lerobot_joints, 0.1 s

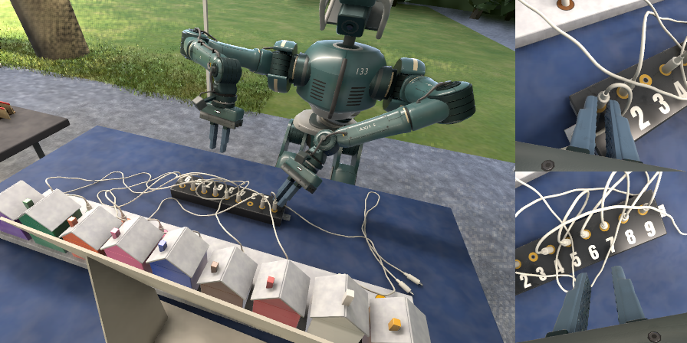R joints 117 61 -108 109 93 -85 57, 466 -295 172, 21 -5 -98, -17 -99 1, 24. L joints 105 9 -121 100 50 -38 80, 510 -89 66, 53 -43 -73, -64 -77 -1, 11. Torso joints 260. Base. Camera 1067 -26 597, -77 -19 -62, -29 96 7
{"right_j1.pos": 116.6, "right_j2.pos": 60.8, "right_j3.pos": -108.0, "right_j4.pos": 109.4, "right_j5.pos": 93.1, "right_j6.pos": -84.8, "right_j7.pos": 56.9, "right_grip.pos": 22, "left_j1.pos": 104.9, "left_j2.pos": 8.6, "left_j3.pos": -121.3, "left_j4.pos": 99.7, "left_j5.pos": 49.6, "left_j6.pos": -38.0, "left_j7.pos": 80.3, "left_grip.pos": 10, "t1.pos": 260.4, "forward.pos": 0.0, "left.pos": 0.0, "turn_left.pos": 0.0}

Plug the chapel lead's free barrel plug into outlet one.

{"right_j1.pos": 116.5, "right_j2.pos": 60.7, "right_j3.pos": -108.1, "right_j4.pos": 109.3, "right_j5.pos": 93.1, "right_j6.pos": -84.8, "right_j7.pos": 56.8, "right_grip.pos": 22, "left_j1.pos": 104.4, "left_j2.pos": 8.5, "left_j3.pos": -121.4, "left_j4.pos": 99.4, "left_j5.pos": 49.9, "left_j6.pos": -38.0, "left_j7.pos": 80.3, "left_grip.pos": 0, "t1.pos": 260.2, "forward.pos": 0.1, "left.pos": 0.0, "turn_left.pos": 0.0}
